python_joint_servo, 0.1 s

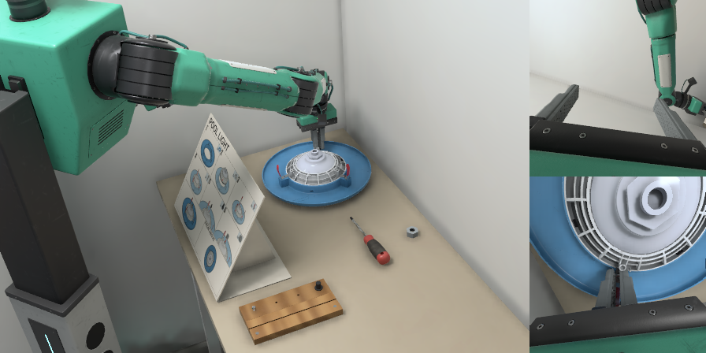R joints 58 23 -82 43 73 -66 -25, 714 -281 47, 0 0 -100, -73 69 0, 7. L joints -13 6 -32 129 69 -23 28, 412 -59 407, 57 -78 27, 14 -23 -96, 110. Torso joints 898. Base. Camera -864 -1083 1202, 69 44 -58, 47 -88 -10
right.servo_j([1.020, 0.401, -1.429, 0.754, 1.270, -1.147, -0.433])
right.gripper.move(0.007)
left.servo_j([-0.229, 0.109, -0.551, 2.255, 1.199, -0.400, 0.496])
left.gripper.move(0.110)
torso.move(0.898)
base.move(0.000, 0.000, 0.000)

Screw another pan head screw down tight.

right.servo_j([1.013, 0.398, -1.414, 0.750, 1.258, -1.150, -0.288])
right.gripper.move(0.000)
left.servo_j([-0.228, 0.109, -0.551, 2.254, 1.198, -0.400, 0.496])
